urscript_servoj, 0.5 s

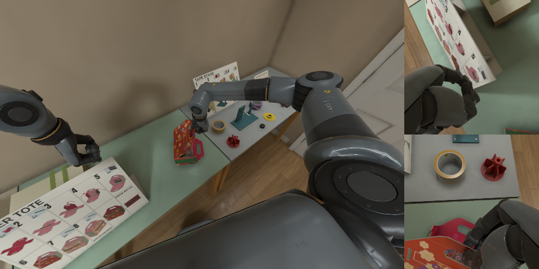R joints 71 58 -83 91 -103 67 -18, 576 -127 209, 36 53 -77, -17 -77 -61, 0, tips 17 42 121, 24 55 124, 6 55 123, -14 43 56. L joints 55 94 -50 122 -80 81 -17, 446 198 380, 35 -60 -72, 35 -63 69, 0, tips 36 -77 94, 30 -110 121, 6 -40 65, -13 -37 60. Torso joints 824. Base. Head -19 52. Camera 121 -23 751, 58 -19 -79, -32 -95 0
servoj([1.2347, 1.0136, -1.4453, 1.5884, -1.7992, 1.1616, -0.3138]) # right
rq_move(255) # right
set_thumb([0.017, 0.042, 0.121]) # right
set_index([0.024, 0.055, 0.124]) # right
set_middle([0.006, 0.055, 0.123]) # right
set_ring([-0.014, 0.043, 0.056]) # right
servoj([0.9570, 1.6329, -0.8687, 2.1233, -1.3905, 1.4054, -0.3021]) # left
rq_move(255) # left
set_thumb([0.036, -0.077, 0.094]) # left
set_index([0.030, -0.110, 0.121]) # left
set_middle([0.006, -0.040, 0.065]) # left
set_ring([-0.013, -0.037, 0.060]) # left
set_torso([0.824])
set_base([0.000, 0.000, 0.0000])
set_head([-0.3240, 0.9127])

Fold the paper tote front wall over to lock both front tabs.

servoj([0.9096, 1.1217, -1.3744, 1.4782, -1.5513, 0.7688, -0.6784]) # right
set_thumb([0.020, 0.060, 0.113]) # right
set_index([0.023, 0.044, 0.120]) # right
set_middle([0.006, 0.045, 0.119]) # right
set_ring([-0.013, 0.043, 0.056]) # right
servoj([0.9551, 1.6366, -0.8685, 2.1244, -1.3894, 1.4036, -0.3043]) # left
set_index([0.029, -0.110, 0.120]) # left
set_base([0.000, 0.000, 0.0004])
set_head([-0.3226, 0.9125])
